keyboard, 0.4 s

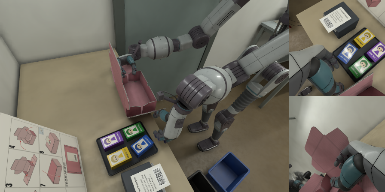R -47 580 680, 35 4 -94, -91 -20 -35, 36, tips 21 29 153, 30 85 155, 6 86 155. L 94 591 368, -36 76 54, -16 -63 76, 50, tips 21 -23 154, 30 -93 154, 6 -94 154. Base. Camera 1474, 5 75 66, 100 -7 0

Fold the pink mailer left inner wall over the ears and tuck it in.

R> z7 thumb 0 1 0 middle -1 0 -1 L> a18 r27 w42 k3 q1 j5 x1
